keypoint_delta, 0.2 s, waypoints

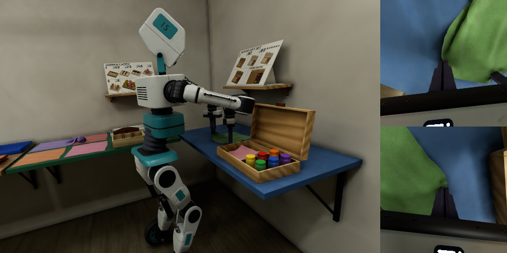R 236 421 1228, 0 100 0, -13 1 -99, 1. L 140 390 1375, 0 100 0, 85 0 -53, 2. Base. Camera 1234, -2 23 97, 100 8 0

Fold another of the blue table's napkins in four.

R503474505499501493500501502 L514479511496501502504501497 B500500499
